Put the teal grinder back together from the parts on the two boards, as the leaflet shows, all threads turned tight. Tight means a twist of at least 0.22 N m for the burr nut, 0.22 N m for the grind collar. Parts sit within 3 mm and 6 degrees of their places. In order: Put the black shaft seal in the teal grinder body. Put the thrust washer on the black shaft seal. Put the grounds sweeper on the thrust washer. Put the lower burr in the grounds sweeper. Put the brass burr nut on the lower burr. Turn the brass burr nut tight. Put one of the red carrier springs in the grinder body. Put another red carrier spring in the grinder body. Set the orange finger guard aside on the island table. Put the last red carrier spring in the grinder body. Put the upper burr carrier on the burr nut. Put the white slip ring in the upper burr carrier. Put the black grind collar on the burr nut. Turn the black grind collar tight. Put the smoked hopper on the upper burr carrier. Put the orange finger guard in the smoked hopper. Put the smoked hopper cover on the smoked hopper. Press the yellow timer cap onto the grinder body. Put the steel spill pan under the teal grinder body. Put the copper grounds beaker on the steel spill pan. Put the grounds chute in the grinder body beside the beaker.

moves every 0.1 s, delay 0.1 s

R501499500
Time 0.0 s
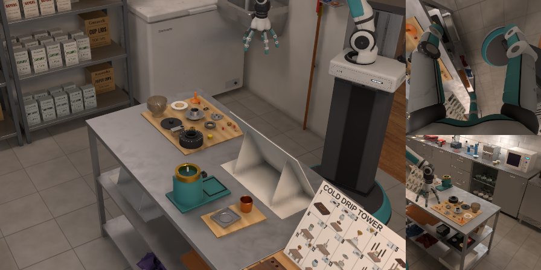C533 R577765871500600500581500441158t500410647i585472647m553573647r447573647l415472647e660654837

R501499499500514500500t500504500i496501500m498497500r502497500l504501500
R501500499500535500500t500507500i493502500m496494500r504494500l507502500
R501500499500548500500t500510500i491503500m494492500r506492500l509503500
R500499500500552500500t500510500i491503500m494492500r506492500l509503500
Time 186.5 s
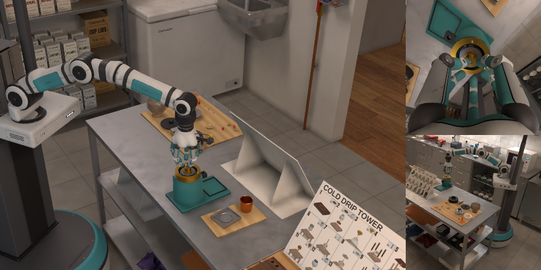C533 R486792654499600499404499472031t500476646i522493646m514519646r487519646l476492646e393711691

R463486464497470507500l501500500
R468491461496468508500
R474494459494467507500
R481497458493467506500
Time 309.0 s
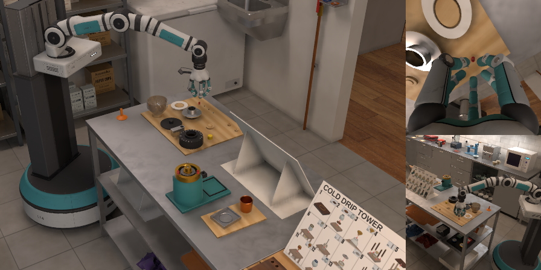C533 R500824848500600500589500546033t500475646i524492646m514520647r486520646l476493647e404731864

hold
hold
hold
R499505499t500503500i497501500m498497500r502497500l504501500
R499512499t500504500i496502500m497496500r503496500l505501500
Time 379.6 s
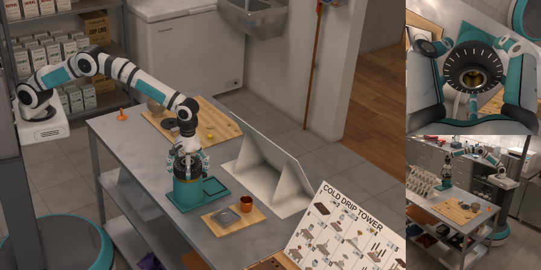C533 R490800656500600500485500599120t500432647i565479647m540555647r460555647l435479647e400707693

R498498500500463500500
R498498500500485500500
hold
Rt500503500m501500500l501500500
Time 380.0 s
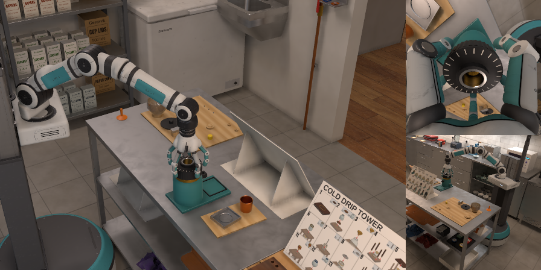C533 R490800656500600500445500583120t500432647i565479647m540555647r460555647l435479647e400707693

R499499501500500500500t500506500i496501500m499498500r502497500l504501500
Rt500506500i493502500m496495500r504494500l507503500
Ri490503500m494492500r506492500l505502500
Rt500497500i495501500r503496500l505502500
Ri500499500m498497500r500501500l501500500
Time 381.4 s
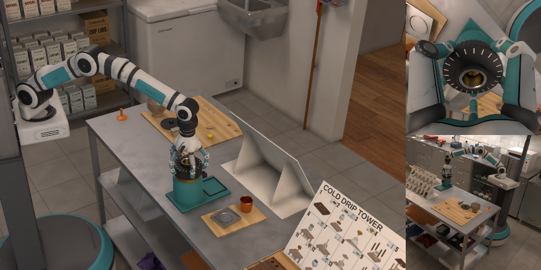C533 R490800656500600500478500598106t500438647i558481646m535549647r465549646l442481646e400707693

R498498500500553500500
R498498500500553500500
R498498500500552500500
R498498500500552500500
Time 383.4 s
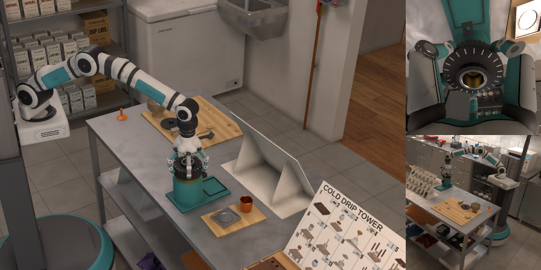C533 R490800656500600500441500419106t500438647i558481646m536549647r465549646l442482646e400707693

R499497501500553500500
R499497501500552500500
R499497501500552500500
R499497501500542500500
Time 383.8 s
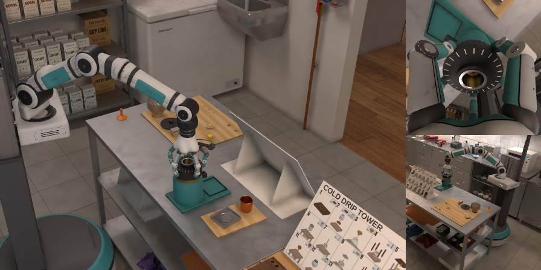C533 R490800656499600500401499486106t500438646i558481646m536549647r465549646l442481646e400707693

R499497501500522499500
Ri480508498r511482498l520505498
hold
hold
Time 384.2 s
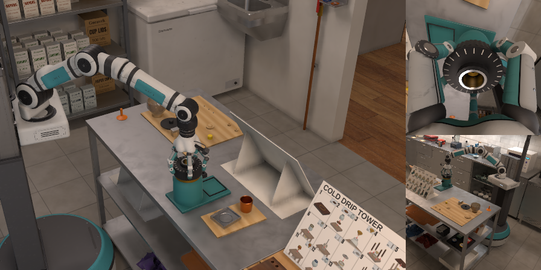C533 R490801656500600500401500515106t500438646i558482646m535549647r465549646l442481646e400707693

Rt500506500i489504499m493491499r506490499l511503499
Rt500501500i499500500m500499500r501499500l501501500
Rt500499500i500499500m501500500r500501500l499500500
R499497501500500500500i501500500m501500500
Rt500499500m501500500r500501500l499500500
Rt500499500i501500500r499500500
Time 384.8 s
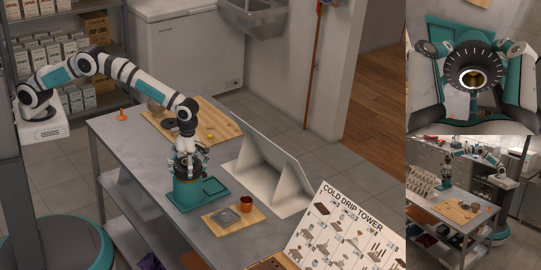C533 R490800656500600500401500515110t500437647i560481646m537551647r464551647l440481646e400707693

Rt500495500i504498500m502503500r497503500l496499500
Ri505497500m503505500r496505500l495498500
Rt500497500i504498500r497504500
Rm501502500l498499500
Ri500501500
Ri499500500
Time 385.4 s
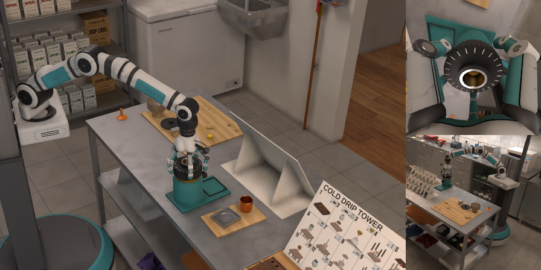C533 R490800656500600500401500515120t500432647i565479647m540555647r460555647l436479647e400707693

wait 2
R499500500500490500500
R499500500500470500500
R499499501500456500500
R498498501500451499500
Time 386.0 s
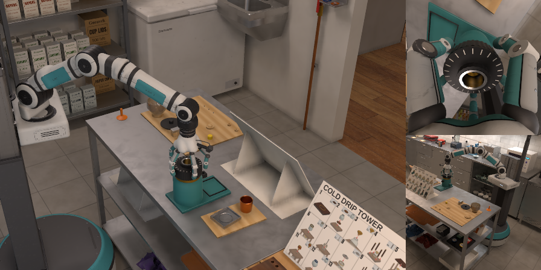C533 R490800656500600500401500485120t500432647i564479647m540555647r460555647l436479647e400707693

R498498501500449499500
R499498500500449500500
R499499500500450500500
R499499500500450500500
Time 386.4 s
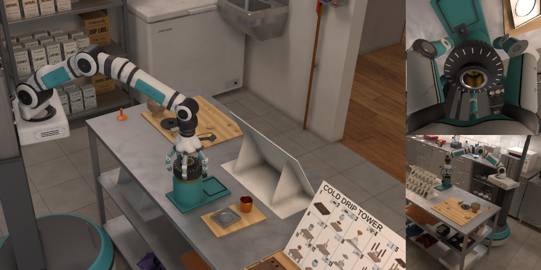C533 R490800656500600500439500421120t500432647i564479647m540555647r460555647l436479647e400707693

R498499501500449500500
R499499501500449500500
R499498501500450500500
R499498500500450500500
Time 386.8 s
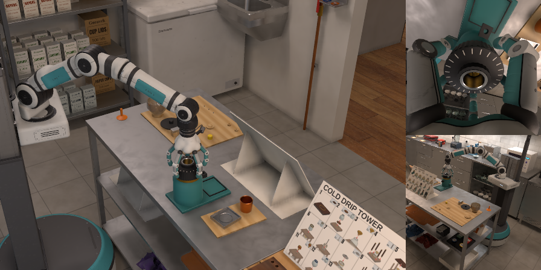C533 R490800656500600500512500401120t500432647i564479647m540555647r460555647l436479647e400707693

R499499500500450500500
R498499500500450500500
R498499501500449500500
R499498501500449499500
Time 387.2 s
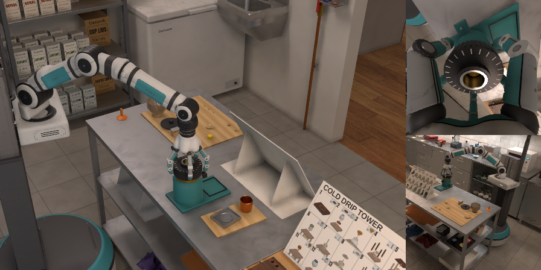C533 R490800656500600500577500436120t500432647i564479647m540555647r460555647l436479647e400707693

R499498501500459500500
R499498500500480500500
R499499500500495500500
hold
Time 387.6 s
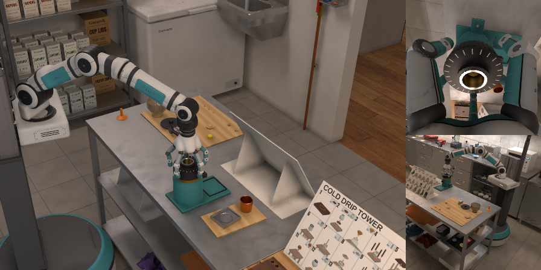C533 R490800656500600500598500479120t500432647i564479647m540555647r460555647l436479647e400707694

Rt500503500i497501500m499498500r502498500l503501500
Rt500507500i494502500m497495500r504495500l506502500
Rt500510500i491503500m495493500r506492500l509503500
Rt500509500i495502500m494492500r503496500l505502500
Rt500495500i500501500m500501500r499500500l501500500
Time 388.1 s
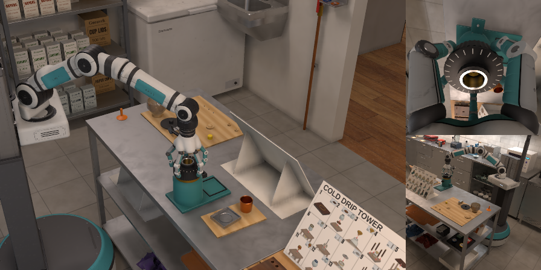C533 R490800656500600500598500478108t500439647i559481647m537551647r463551647l441481647e400707693

Rt500499500i493503500m496495500r504494500l507502500
Rt500506500i485505499m492488499r509487499l515505499
Rt500513499i479507498m487482498r513482498l521507498
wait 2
R498499501500509500500
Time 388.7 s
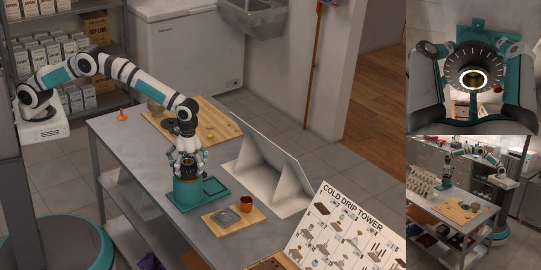C533 R490800656500600500598500478106t500439647i558481647m536549647r464549647l442481647e400707693

R498499501500529500500
R498499501500545500500
R498499501500550500500
R499498501500550500500
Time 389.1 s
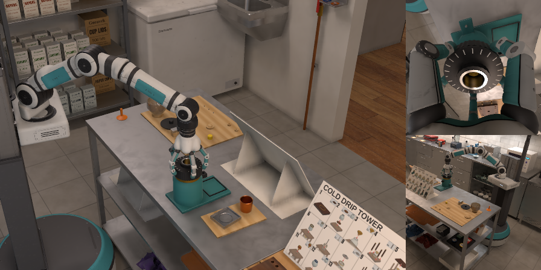C533 R490800656500600500577500436106t500439647i558481647m536549647r464549647l442481647e400707693

R499498501500550500500
R498498501500550500500
R498498501500550500500
R499498501500550500500
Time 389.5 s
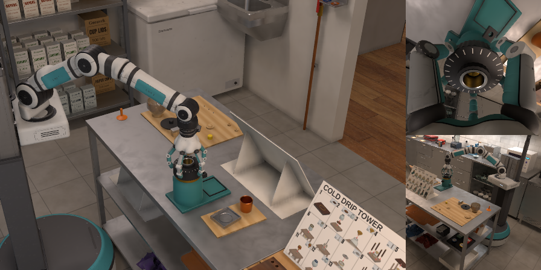C533 R490800656500600500511500401106t500439647i558481647m536549647r464549647l442481647e400707693

R499498501500550500500
R498498501500545500500
R498498501500535500500
R499498501500526500500i480509497
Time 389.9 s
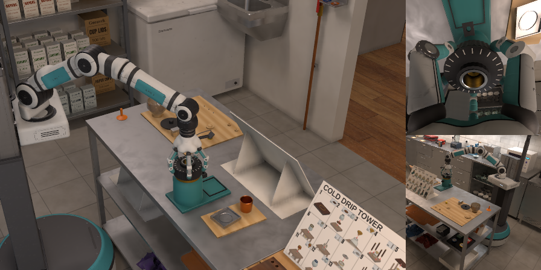C533 R490800656500600500445500417106t500439647i558480647m537549647r465550647l442482647e400707693

R499498501500520500500m486485497l520505497
R499498500500514500500
hold
hold
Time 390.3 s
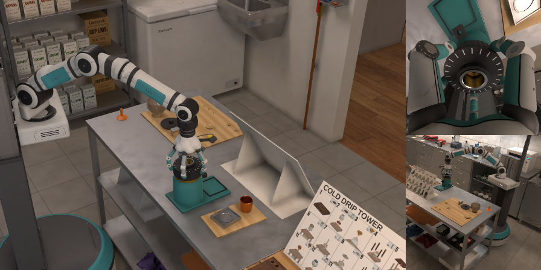C533 R490800656500600500426500433106t500439647i558480647m537549647r466550647l442482647e400707693

Ri481511498m485486498r510482498l520504498
hold
hold
R499497500
Rl521503497
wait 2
Rt500506500i489506499m491492499r505490499l512502499
Rt500501500i499501500m499499500r501499500l501500500
Rt500499500i501500500m500501500r500501500l499500500
Rm500501500
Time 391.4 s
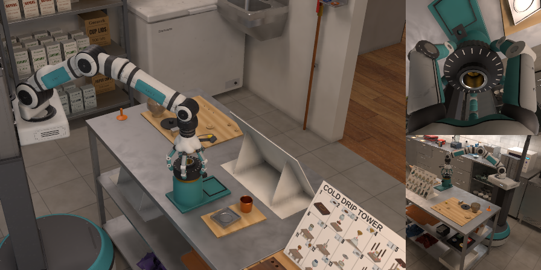C533 R490800656500600500426500432107t500438647i558480647m537549647r465550647l441482647e400707693

Rt500499500i501500500m500501500r499500500
Rt500499500i501500500m501501500r499500500l500499500
Rt500496500i505499500m503503500r497503500l497498500
Rt500494500i505499500m503504500r496504500l495497500
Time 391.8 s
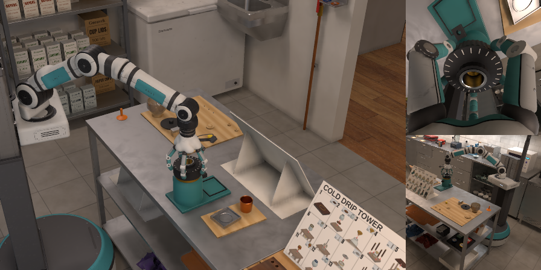C533 R490800656500600500425500433111t500436647i560479647m538551647r463551647l439481647e400707693

Rt500496500m502504500r497503500
Ri502500500
Rm500501500l499500500
hold
R498496500
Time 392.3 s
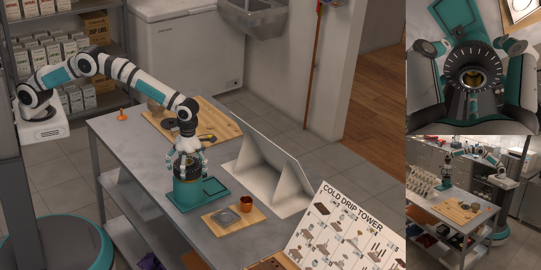C533 R490800656500600500425500434120t500432647i564479647m540555647r460555647l435479647e400707693

R498490500
R499483501
R499477501
R498473504t500499500i501500500m500501500r499501500
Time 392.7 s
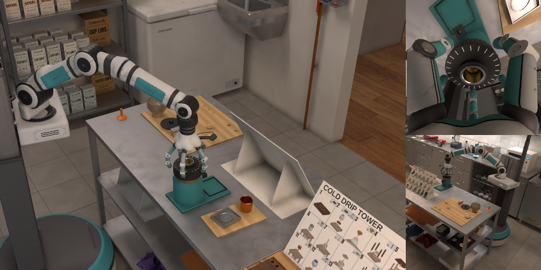C533 R490796656500600500425500434120t500432647i565479647m540555647r460555647l435479647e399706694

R496471512
R493473526
R488479543500499500500
R484486556500498500500
